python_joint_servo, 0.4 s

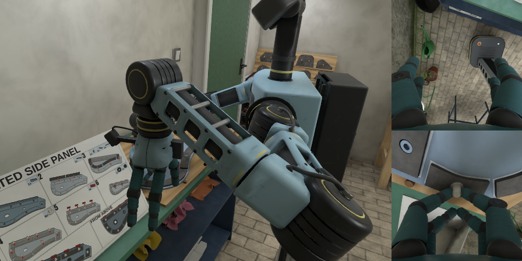R joints 60 19 -72 79 -108 82 41, 486 -4 866, -6 24 -97, -97 -25 0, 8, tips 18 -12 130, 19 13 130, -19 7 130, -19 -7 130. L joints 104 107 -74 130 -73 115 -63, 273 411 1123, 0 0 -100, 0 -100 0, 112, tips 19 66 131, 19 -66 131, -19 -66 131, -19 66 131. Torso joints 724. Base. Camera 118 825 1444, 19 -90 -38, -97 -22 5
right.servo_j([1.051, 0.324, -1.263, 1.383, -1.884, 1.423, 0.709])
right.gripper.move(0.008)
right.move_thumb(0.018, -0.012, 0.130)
right.move_index(0.019, 0.013, 0.130)
right.move_middle(-0.019, 0.007, 0.130)
right.move_ring(-0.019, -0.007, 0.130)
left.servo_j([1.816, 1.865, -1.283, 2.273, -1.271, 2.012, -1.106])
left.gripper.move(0.112)
left.move_thumb(0.019, 0.066, 0.131)
left.move_index(0.019, -0.066, 0.131)
left.move_middle(-0.019, -0.066, 0.131)
left.move_ring(-0.019, 0.066, 0.131)
torso.move(0.724)
base.move(0.000, 0.000, 0.000)

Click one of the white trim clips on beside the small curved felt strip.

right.servo_j([1.053, 0.329, -1.257, 1.393, -1.876, 1.426, 0.712])
right.gripper.move(0.016)
right.move_thumb(0.019, -0.016, 0.131)
right.move_index(0.019, 0.016, 0.131)
right.move_middle(-0.019, 0.007, 0.131)
right.move_ring(-0.019, -0.007, 0.131)
left.servo_j([1.817, 1.869, -1.282, 2.275, -1.269, 2.013, -1.107])
